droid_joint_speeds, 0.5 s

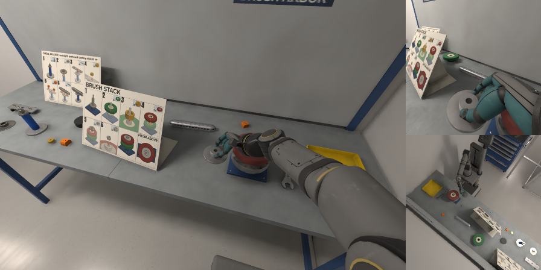R joints -24 -2 -6 121 63 32 -31, 429 247 172, -16 61 -78, 96 26 0, 20, tips 13 17 104, 12 60 105, 5 38 53. Torso joints 527. Base. Head 16 43. Camera 19 181 625, 71 20 -68, 27 -96 0

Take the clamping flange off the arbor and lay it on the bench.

[-0.16, 0.55, -0.07, 0.08, 0.88, 0.13, -1.18, 0.95, -0.002, 0.001, 0.000, 0.000, 0.000, 0.000, 0.000, 0.000, 0.000, -0.001, 0.000, 0.000, 0.000, 0.00, 0.00]
